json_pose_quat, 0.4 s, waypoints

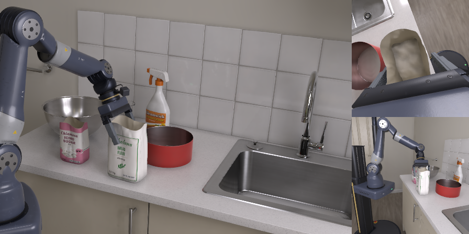R 474 101 150, 30 -37 -88, -76 -65 2, 110. Camera -10 -1306 762, 40 85 -34, 91 -41 6
{"arm": {"position": [0.474, 0.101, 0.150], "rotation": [0.109, 0.881, -0.404, 0.219], "gripper": 0.110}}

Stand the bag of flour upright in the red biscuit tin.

{"arm": {"position": [0.480, 0.094, 0.148], "rotation": [0.109, 0.881, -0.404, 0.220]}}
